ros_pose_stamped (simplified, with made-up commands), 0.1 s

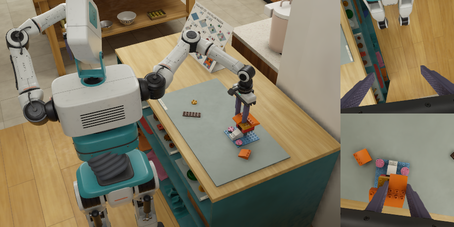R 17 -654 916, 0 0 -100, 99 14 0, 46. L 440 -5 1171, 0 0 -100, 0 100 0, 128. Base. Camera -1179 69 2165, 71 -22 -67, -32 -95 -3
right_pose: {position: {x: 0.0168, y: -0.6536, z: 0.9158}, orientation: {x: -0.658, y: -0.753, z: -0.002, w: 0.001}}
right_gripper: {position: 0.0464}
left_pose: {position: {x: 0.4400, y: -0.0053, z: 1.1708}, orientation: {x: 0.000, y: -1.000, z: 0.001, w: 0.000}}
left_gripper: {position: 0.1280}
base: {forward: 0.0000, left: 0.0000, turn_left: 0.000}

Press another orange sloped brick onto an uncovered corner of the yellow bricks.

right_pose: {position: {x: 0.0168, y: -0.6536, z: 0.9158}, orientation: {x: -0.658, y: -0.753, z: -0.001, w: 0.001}}
right_gripper: {position: 0.0574}
left_pose: {position: {x: 0.4400, y: -0.0063, z: 1.1713}, orientation: {x: 0.000, y: -1.000, z: 0.000, w: 0.000}}
base: {forward: 0.0001, left: 0.0000, turn_left: 0.000}
